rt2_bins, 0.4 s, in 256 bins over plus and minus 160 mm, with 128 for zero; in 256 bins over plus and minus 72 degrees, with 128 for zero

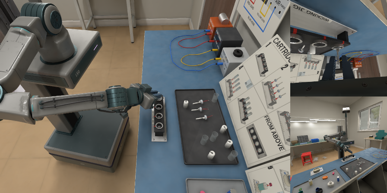R 531 -85 82, 48 67 -56, -82 58 0, 13. Base. Camera 617 -579 652, -18 63 -76, 97 22 -4

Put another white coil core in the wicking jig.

0 145 133 146 137 149 108 224 128 128 128
